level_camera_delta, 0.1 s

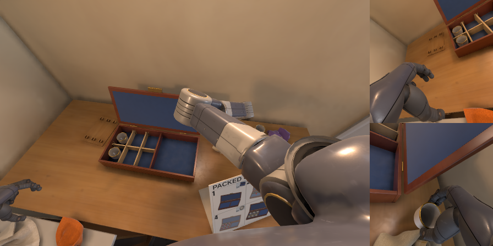R 159 663 471, 0 100 0, -74 0 68, 49, tips 15 12 124, 24 77 125, 6 76 125, -10 43 56, -22 42 51. L -528 552 76, 0 100 0, 13 0 -99, 72, tips 15 -3 124, 24 -90 126, 7 -91 125, -10 -40 66, -21 -39 59. Base. Head -19 53. Camera 1554, 0 80 60, 100 0 0

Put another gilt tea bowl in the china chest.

R512488475500503500485t501514498i499492499m500493498r500500500l500500500 L500500500500500500499t500500500i500501500m500500500r500500500l500500500 B500500500
